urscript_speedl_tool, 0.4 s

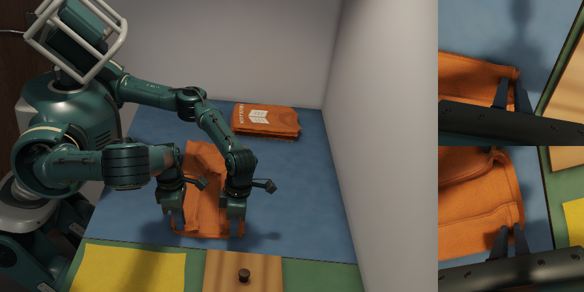R -34 890 1077, 22 98 -2, -7 0 -100, 12. L 106 892 1065, 1 100 -1, -6 -1 -100, 12. Base. Camera 1708, 4 51 86, 100 -8 0

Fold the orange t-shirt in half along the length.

speedl(in_tool([0.002, -0.007, 0.000, -0.02, 0.01, 0.00]), a=5) # right
rq_move(245) # right
speedl(in_tool([-0.001, -0.007, 0.000, 0.00, 0.00, 0.00]), a=5) # left
rq_move(244) # left
set_base([0.000, 0.000, 0.000])
